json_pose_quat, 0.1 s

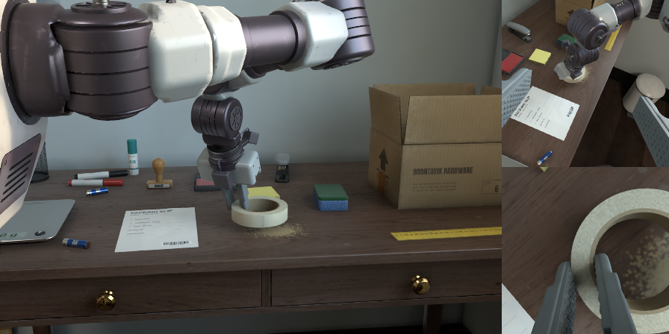R 495 -371 26, 37 -19 -91, -44 -90 0, 19. L 328 -85 418, 28 -82 -50, -96 -28 -8, 104. Camera -460 -310 379, 96 -9 -27, -9 -100 0
{"right": {"position": [0.495, -0.371, 0.026], "rotation": [0.050, 0.952, -0.220, 0.207], "gripper": 0.019}, "left": {"position": [0.328, -0.085, 0.418], "rotation": [0.273, 0.680, -0.536, 0.419], "gripper": 0.104}}

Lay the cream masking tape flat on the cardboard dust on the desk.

{"right": {"position": [0.495, -0.371, 0.015], "rotation": [0.051, 0.952, -0.220, 0.206], "gripper": 0.013}, "left": {"position": [0.328, -0.084, 0.418], "rotation": [0.274, 0.679, -0.536, 0.420]}}
